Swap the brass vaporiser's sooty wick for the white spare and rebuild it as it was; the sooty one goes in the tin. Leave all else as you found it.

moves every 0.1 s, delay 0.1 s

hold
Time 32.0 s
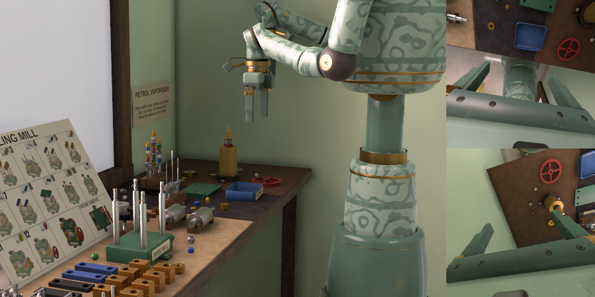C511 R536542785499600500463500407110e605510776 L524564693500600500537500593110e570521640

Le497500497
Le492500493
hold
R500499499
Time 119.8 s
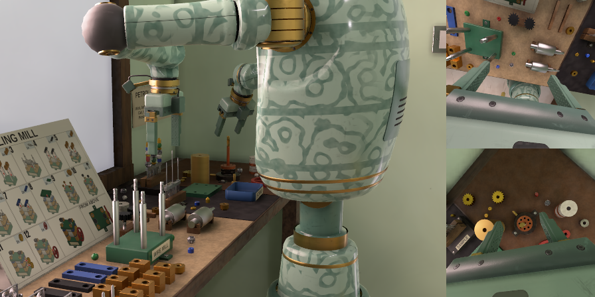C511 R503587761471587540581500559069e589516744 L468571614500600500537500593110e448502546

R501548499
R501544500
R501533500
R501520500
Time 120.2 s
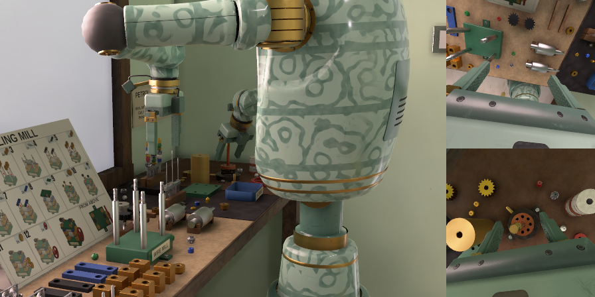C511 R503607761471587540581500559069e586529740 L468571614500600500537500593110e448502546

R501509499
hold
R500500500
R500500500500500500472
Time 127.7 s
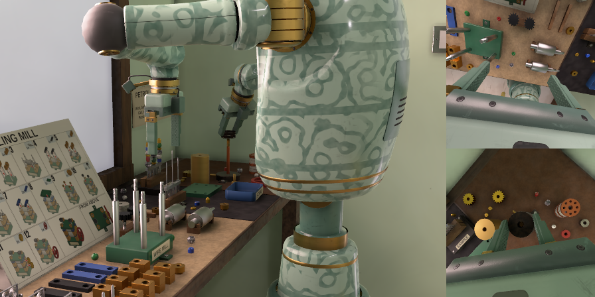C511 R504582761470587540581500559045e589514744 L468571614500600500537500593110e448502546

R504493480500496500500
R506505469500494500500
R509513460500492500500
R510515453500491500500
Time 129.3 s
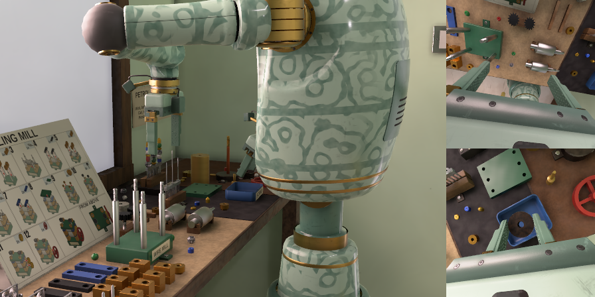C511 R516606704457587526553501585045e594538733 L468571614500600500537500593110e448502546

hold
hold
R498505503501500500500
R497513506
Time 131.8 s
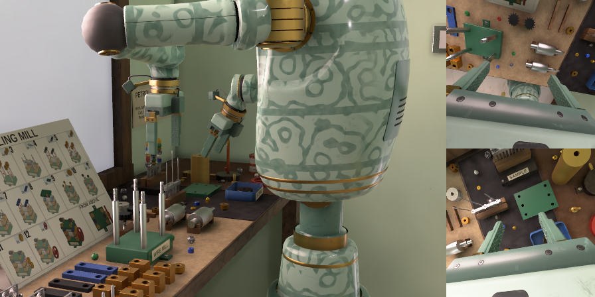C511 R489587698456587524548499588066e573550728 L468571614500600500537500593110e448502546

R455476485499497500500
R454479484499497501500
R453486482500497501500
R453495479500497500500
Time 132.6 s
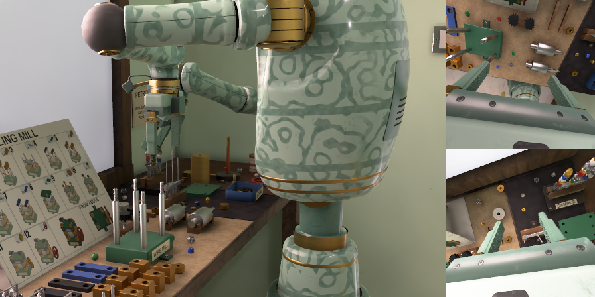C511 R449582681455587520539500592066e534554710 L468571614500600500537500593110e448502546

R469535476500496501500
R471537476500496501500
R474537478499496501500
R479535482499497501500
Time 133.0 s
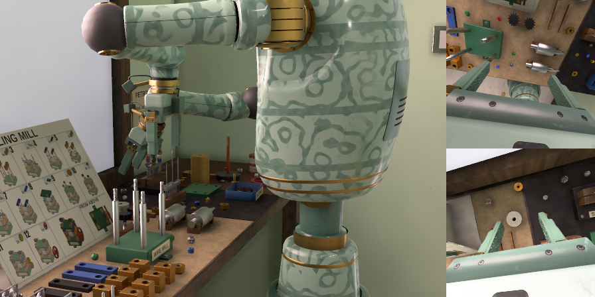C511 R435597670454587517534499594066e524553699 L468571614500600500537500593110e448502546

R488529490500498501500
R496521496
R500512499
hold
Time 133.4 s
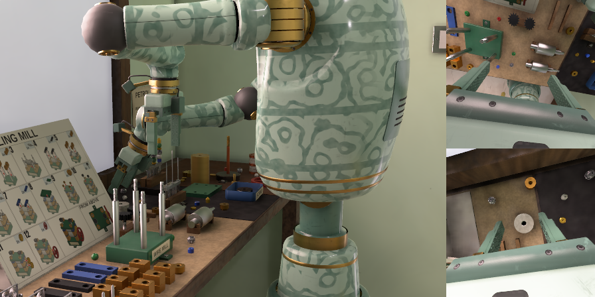C511 R430607666453587516532499595066e519552692 L468571614500600500537500593110e448502546

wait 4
R501500500
hold
hold
hold
R500505501
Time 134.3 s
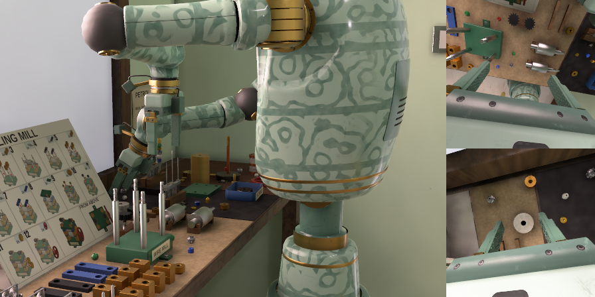C511 R430608666453587516531500595066e520553692 L468571614500600500537500593110e448502546

R500511502
R500518501
R499523501500500501500
R500520500
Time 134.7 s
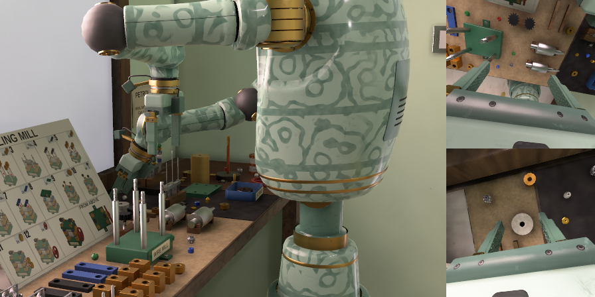C511 R430613667453587516532500595066e520553691 L468571614500600500537500593110e448502546

R500512500
R501506500
hold
hold
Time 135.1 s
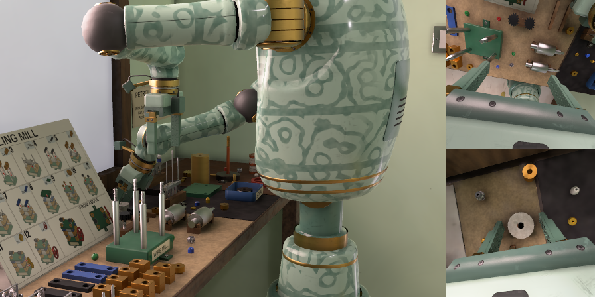C511 R429619667452586516531500595066e519554689 L468571614500600500537500593110e448502546

R500499500500500500474
hold
hold
hold
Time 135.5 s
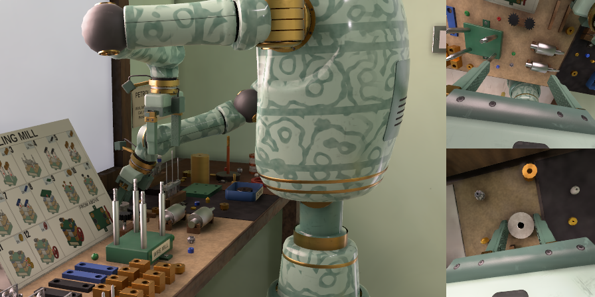C511 R429619667452586516531500595044e519554689 L468571614500600500537500593110e448502546

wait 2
R500492500
R501482501
R503470504
R506461509500502500500
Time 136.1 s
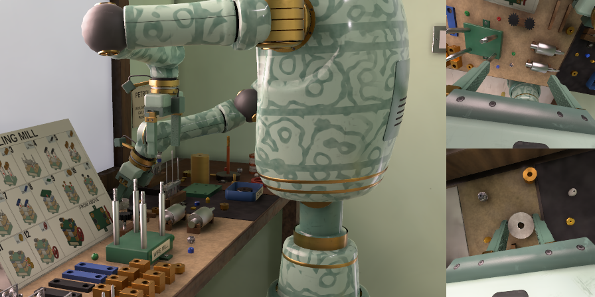C511 R430615667452586516531500595044e520554690 L468571614500600500537500593110e448502546

R514461518500504500500
R521467527500505500500e519504525
R527477535500506499500
R531485540500508499500
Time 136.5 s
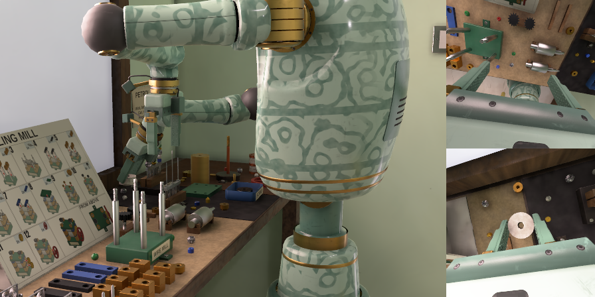C511 R435600674452586518536500593044e525554700 L468571614500600500537500593110e448502546

R533489543500508500500
R533489543500508500500
R533489542500508499500
R533490542500508499500
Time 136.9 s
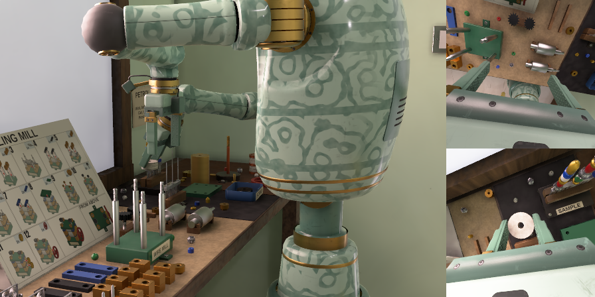C511 R449594692455586523546501589044e538554713 L468571614500600500537500593110e448502546

R533490543500508499500
R533490543500509500500
R533490542501509500500
R533489542501508499500e533485522
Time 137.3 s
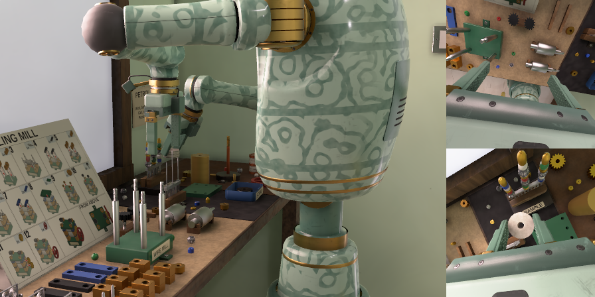C511 R463590710458586527556501583044e552550725 L468571614500600500537500593110e448502546

R533489542500508499500e534482521
R533490542500508500500e534478520
R533490542500508500500
R533489541500508499500
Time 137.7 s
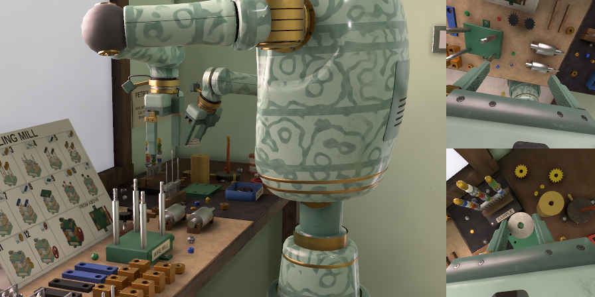C511 R477585728462586533566501575044e567542734 L468571614500600500537500593110e448502546

R533489541500508499500
R533489541500508500500
R532489541500508500500
R530490538500507500500
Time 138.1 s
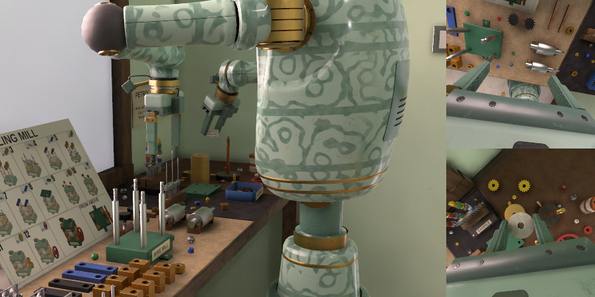C511 R492581747466587537574501567044e581528741 L468571614500600500537500593110e448502546

R524495530501505500500
R517501521501504499500
R510507512
R505511505500501500500
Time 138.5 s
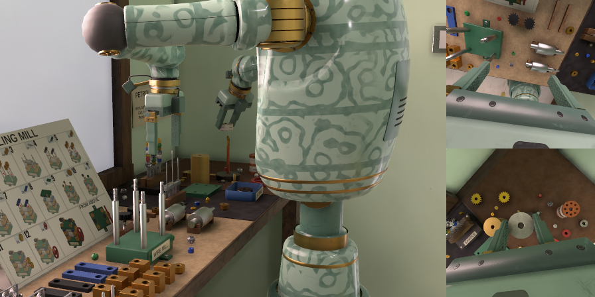C511 R502579760470587540580500560044e589514744 L469571614500600500537500593110e448502546

R502508501
hold
hold
hold
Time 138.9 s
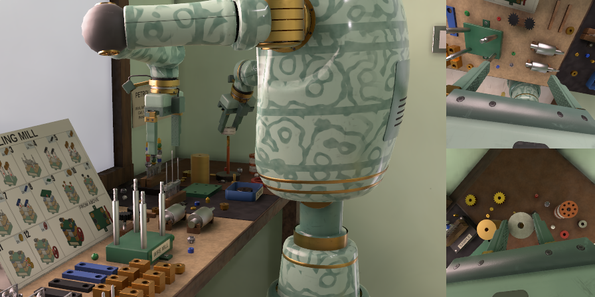C511 R503582761470587540580500560044e589515744 L468571614500600500537500593110e448502546

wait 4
R499502499
R499505499
R500507500
R501509500
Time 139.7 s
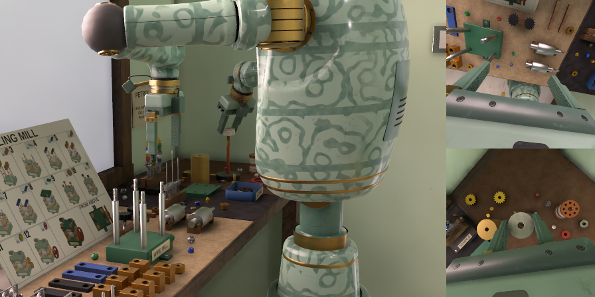C511 R503583761470587540580500560044e589516744 L468571614500600500537500593110e448502546

R501516499
R500525500
R500530500
R500534499
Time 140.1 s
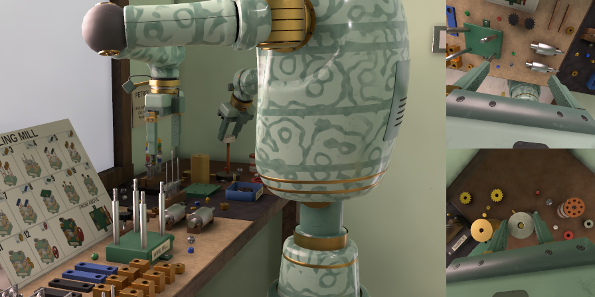C511 R503590761470587540580500560044e589520743 L468571614500600500537500593110e448502546

R500536499
R500536500
R500533500
R500528499
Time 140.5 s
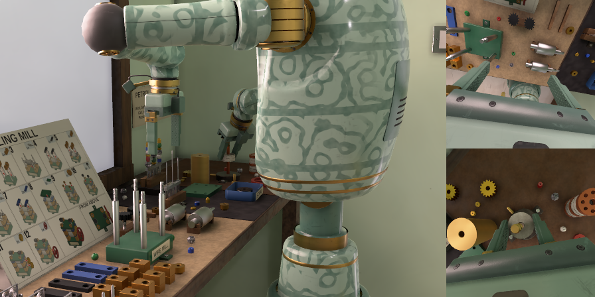C511 R503606761470587540580500560044e587530739 L468571614500600500537500593110e448502546

R500519499
R500510499500500500521
R500504499
hold
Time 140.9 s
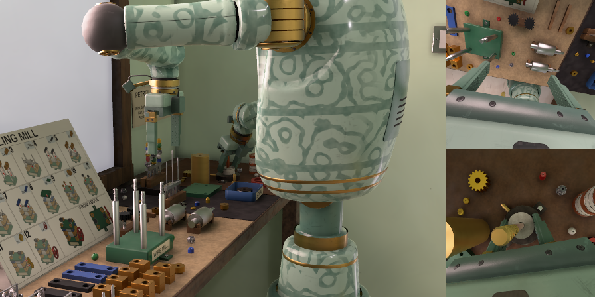C511 R503615761470587540580500560053e585536736 L468571614500600500537500593110e448502546

hold
R501499500
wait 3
R500493500e503499500
R500483500
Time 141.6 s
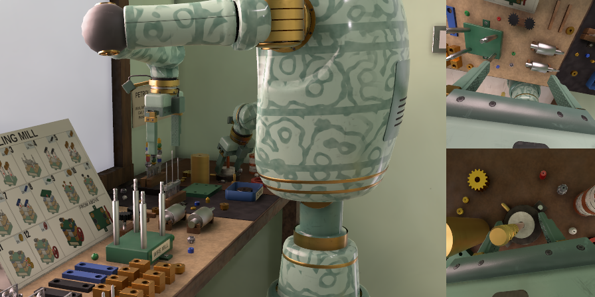C511 R503615761470587540580500560065e585536736 L468571614500600500537500593110e448502546

R500471500
R500461500
R500455500
R500454500500500500503
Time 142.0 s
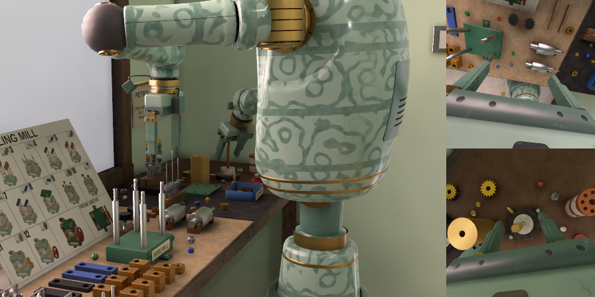C511 R503601761470586540580500560065e587530739 L468571614500600500537500593110e448502546

R500456500
R500459501
R502468503
R507480507
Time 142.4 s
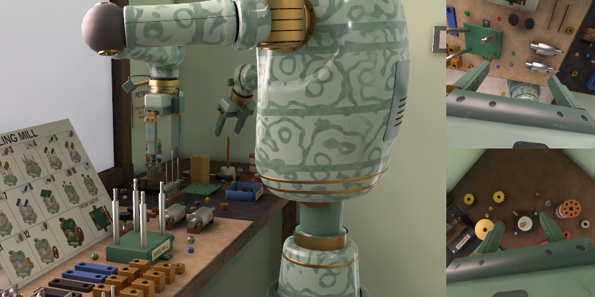C511 R503583761470586540580500560068e589517743 L468571614500600500537500593110e448502546

R514493514
R522504520
R529511526
R533514531
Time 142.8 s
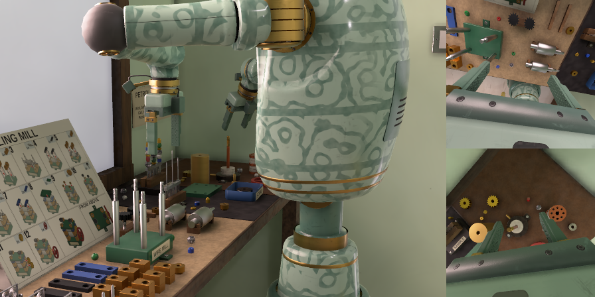C511 R510581768470587540580500560068e592505745 L468571614500600500537500593110e448502546

R534517532500501500500
R532521529
R524527521
R516531514
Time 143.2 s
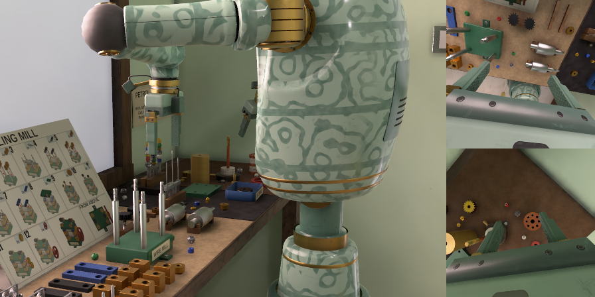C511 R524590781470587540581500559068e594495745 L468571614500600500537500593110e448502546

R508527507
R503518502
R501508500
hold
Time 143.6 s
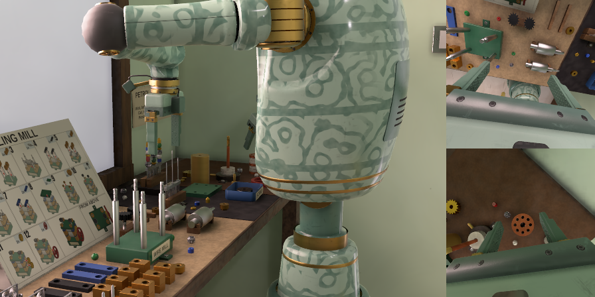C511 R527600784470587540581500559068e594503744 L468571614500600500537500593110e448502546

R500500499
hold
R500501500
R500505500
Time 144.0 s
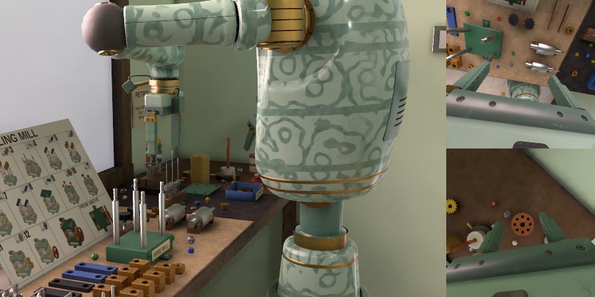C511 R527601784470587540581500559068e594504744 L468571614500600500537500593110e448502546

R500510500
R500513499
R500512499
R501507500
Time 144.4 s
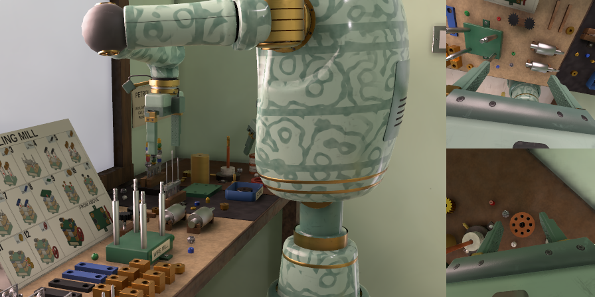C511 R527605784470587540581500559068e594508744 L468571614500600500537500593110e448502546

hold
hold
R500499500500500500473
hold
hold
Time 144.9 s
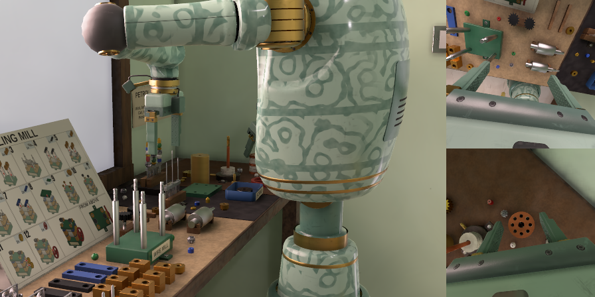C511 R527606784470587540581500559057e594510743 L468571614500600500537500593110e448502546

hold
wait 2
R500493499
R499484499
R496473497
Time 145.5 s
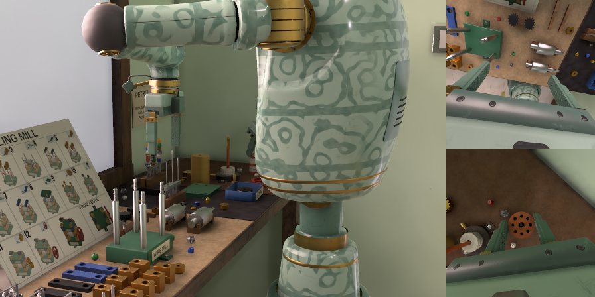C511 R527605784470586540581500559048e594509744 L468571614500600500537500593110e448502546

R492466493
R484466484
R476471477
R471475473
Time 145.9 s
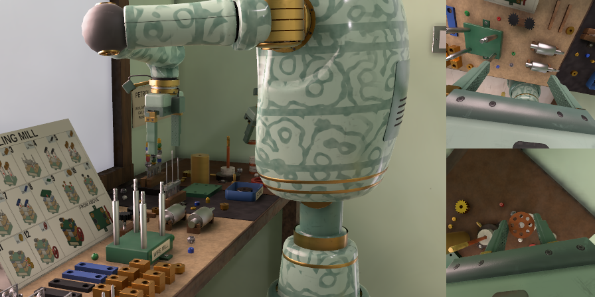C511 R523593780470586540581500559048e594499745 L468571614500600500537500593110e448502546

R469477470
R470478471
R472481473
R478489479
